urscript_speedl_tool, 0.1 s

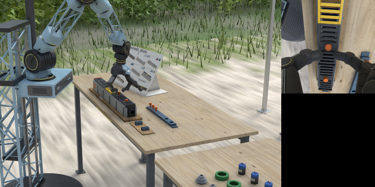R -128 812 2659, -5 100 4, 92 3 39, 24, tips 0 -25 158, 30 125 157, 0 23 160, -30 124 157. Base. Camera 925, 0 30 96, 100 0 0

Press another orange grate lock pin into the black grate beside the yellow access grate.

speedl(in_tool([0.050, -0.004, -0.099, 0.00, 0.00, 0.00]), a=5)
rq_move(208)
set_thumb([0.000, -0.029, -0.001])
set_index([0.000, 0.000, 0.000])
set_middle([0.000, 0.037, -0.004])
set_ring([0.000, 0.000, 0.000])
set_base([0.000, 0.000, 0.00])
